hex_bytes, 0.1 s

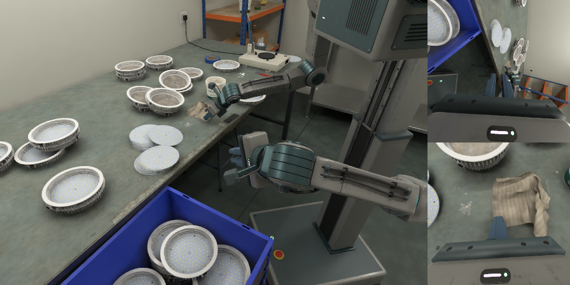R -38 645 1085, -53 76 36, 56 0 83, 0. L 51 409 503, -39 51 77, -20 -86 47, 12. Camera 1412, 0 59 81, 100 1 0

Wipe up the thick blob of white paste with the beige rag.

7D97C27E2800800800F62800800800800800800E31
